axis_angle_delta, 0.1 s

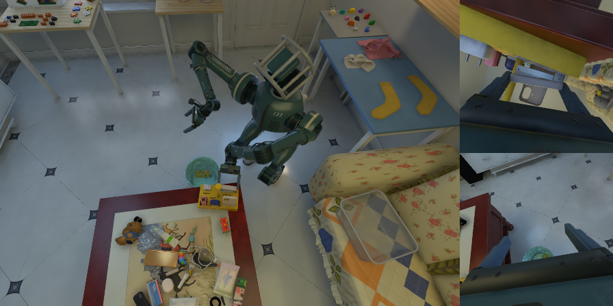R 410 -332 748, 52 -53 -67, -71 -71 1, 110. L 482 59 582, 76 56 -33, -62 77 -14, 97. Base. Camera 864 367 1738, -41 -33 -85, -67 74 3

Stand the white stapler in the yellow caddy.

right position: 0.0 0.0 0.0
left position: 0.0 0.0 -0.9; gripper: 8.0
base: 0.0 0.0 0.0
